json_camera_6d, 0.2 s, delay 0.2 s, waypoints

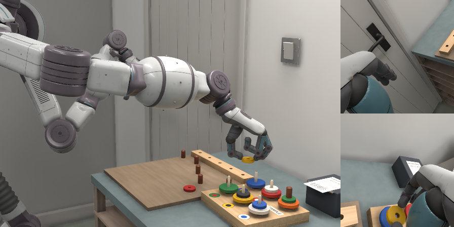R 236 142 1435, -2 98 22, 97 7 -23, 17, tips 24 32 134, 26 83 136, 9 56 79. L -109 -73 1958, 0 97 23, -100 1 -2, 119, tips 21 13 152, 30 -130 154, 6 -130 154. Base. Camera 571, 0 -97 -22
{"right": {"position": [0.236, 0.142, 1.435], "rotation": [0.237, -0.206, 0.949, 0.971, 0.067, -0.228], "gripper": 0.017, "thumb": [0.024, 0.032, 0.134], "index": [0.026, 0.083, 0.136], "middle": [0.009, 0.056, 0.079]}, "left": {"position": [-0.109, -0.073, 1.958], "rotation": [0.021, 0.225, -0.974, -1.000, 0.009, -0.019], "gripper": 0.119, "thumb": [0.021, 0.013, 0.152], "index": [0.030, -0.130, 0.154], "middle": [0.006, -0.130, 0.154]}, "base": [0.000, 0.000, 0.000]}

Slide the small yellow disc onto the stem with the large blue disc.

{"right": {"position": [0.259, 0.156, 1.420], "rotation": [0.273, -0.199, 0.941, 0.962, 0.065, -0.265], "gripper": 0.001, "thumb": [0.024, 0.038, 0.132], "index": [0.026, 0.078, 0.134], "middle": [0.009, 0.056, 0.079]}, "left": {"position": [-0.109, -0.073, 1.958], "rotation": [0.021, 0.224, -0.974, -1.000, 0.008, -0.019], "gripper": 0.119, "thumb": [0.021, 0.013, 0.152], "index": [0.030, -0.130, 0.154], "middle": [0.006, -0.130, 0.154]}, "base": [0.000, 0.000, 0.000]}
